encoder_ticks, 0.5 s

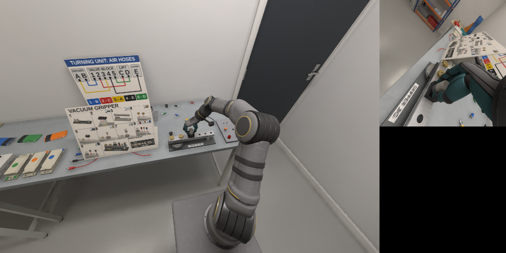R joints 36 35 35 91 21 61 -100, 498 32 955, 0 0 -100, 13 99 0, 20, tips 12 20 104, 19 52 105, 4 54 105. Torso joints 545. Base. Camera 18 142 1518, 68 -15 -72, -21 -98 0
2456,2444,2443,3081,2284,2738,916,20,12,20,104,19,52,105,4,54,105,545,0,0,2048

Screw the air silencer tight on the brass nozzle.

2416,2218,2384,3369,2440,2314,1321,5,15,31,102,18,44,103,4,50,104,545,0,0,2048
